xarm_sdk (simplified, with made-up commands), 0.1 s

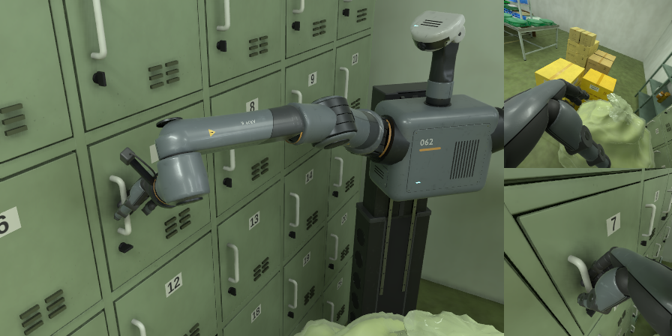R 312 -803 1287, -25 -69 -68, -94 33 1, 13, tips 17 32 124, 25 60 125, 6 62 125, -13 40 67. L 458 58 1385, -16 -73 -67, -99 10 14, 96, tips 17 13 122, 29 -106 124, 6 -107 125, -18 -107 121. Camera 1160 -726 1731, -89 18 -41, 21 98 -2
right.set_servo_cartesian([311.8, -802.9, 1287.3, 179.1, -47.4, -108.7])
right.set_gripper_position(113)
right.move_thumb(16.8, 31.7, 124.1)
right.move_index(24.6, 59.8, 125.1)
right.move_middle(5.6, 62.0, 124.8)
right.move_ring(-13.1, 40.2, 66.5)
left.set_servo_cartesian([457.8, 57.7, 1384.9, 168.3, -47.1, -87.0])
left.set_gripper_position(850)
left.move_thumb(16.8, 12.6, 122.0)
left.move_index(29.1, -105.9, 123.5)
left.move_middle(5.6, -106.9, 124.6)
left.move_ring(-18.0, -107.0, 121.0)

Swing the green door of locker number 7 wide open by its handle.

right.set_servo_cartesian([311.4, -804.3, 1287.1, 179.1, -47.5, -108.6])
right.set_gripper_position(21)
right.move_thumb(16.8, 37.7, 124.1)
right.move_index(23.6, 52.8, 125.1)
right.move_middle(5.6, 57.0, 124.8)
right.move_ring(-13.1, 40.2, 66.6)
left.set_servo_cartesian([457.7, 57.5, 1384.9, 168.4, -47.1, -87.1])
